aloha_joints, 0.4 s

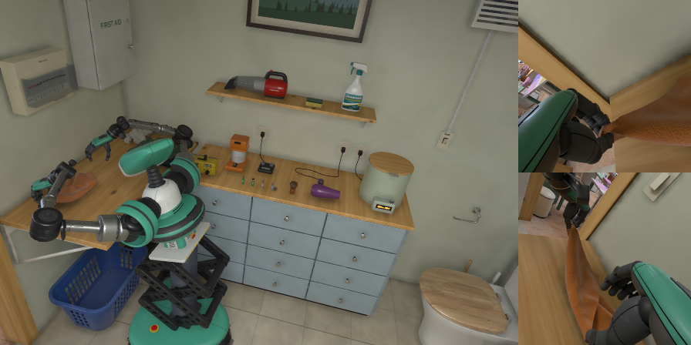R joints 138 63 -93 112 110 -62 7, 513 -129 1070, 12 13 -98, 68 71 18, 59, tips 15 10 124, 21 84 125, 4 84 125, -13 84 121, -27 86 109. L joints 133 47 -100 113 64 -85 82, 587 159 988, 17 5 -98, -94 -28 -17, 0, tips 16 -43 122, 20 -58 126, 4 -57 125, -13 -50 122, -27 -53 110. Torso joints 138. Base. Camera -640 1120 2011, 21 -83 -52, -95 -30 10
[2.315, 0.826, -1.744, 1.965, 1.119, -1.487, 1.428, 0.00, 0.016, -0.043, 0.122, 0.020, -0.058, 0.126, 0.004, -0.057, 0.125, -0.013, -0.050, 0.122, -0.027, -0.053, 0.110, 2.410, 1.097, -1.615, 1.949, 1.915, -1.075, 0.116, 0.62, 0.015, 0.010, 0.124, 0.021, 0.084, 0.125, 0.004, 0.084, 0.125, -0.013, 0.084, 0.121, -0.027, 0.086, 0.109, 0.138, 0.000, 0.000, 0.000]

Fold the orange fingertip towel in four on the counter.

[2.311, 0.897, -1.748, 2.011, 1.107, -1.467, 1.398, 0.00, 0.017, -0.057, 0.116, 0.020, -0.046, 0.121, 0.004, -0.051, 0.122, -0.013, -0.051, 0.122, -0.027, -0.053, 0.110, 2.397, 0.913, -1.710, 1.815, 1.792, -1.028, 0.266, 0.60, 0.015, 0.011, 0.124, 0.021, 0.083, 0.125, 0.004, 0.083, 0.125, -0.013, 0.083, 0.121, -0.027, 0.085, 0.109, 0.139, 0.000, 0.000, 0.000]
